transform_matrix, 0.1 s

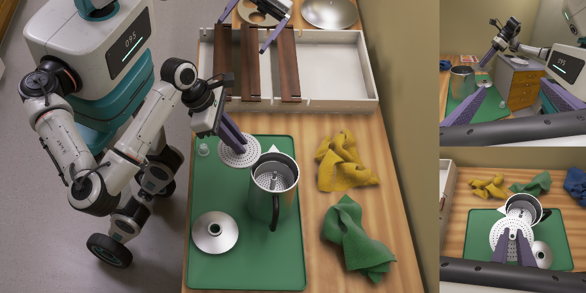R 508 -114 223, 52 14 -84, 25 -97 -1, 16. L 382 187 289, -14 -97 -18, -94 7 34, 128. Camera 744 -749 1146, -24 53 -81, 91 42 0
right matrix: 0.820 0.246 0.517 0.508 0.205 -0.969 0.136 -0.114 0.535 -0.006 -0.845 0.223; gripper: 0.016
left matrix: 0.315 -0.939 -0.138 0.382 -0.218 0.070 -0.973 0.187 0.924 0.336 -0.183 0.289; gripper: 0.128

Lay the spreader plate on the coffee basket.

right matrix: 0.815 0.235 0.529 0.557 0.198 -0.972 0.126 -0.115 0.544 0.002 -0.839 0.229; gripper: 0.000
left matrix: 0.315 -0.939 -0.138 0.382 -0.218 0.070 -0.973 0.187 0.924 0.337 -0.183 0.289
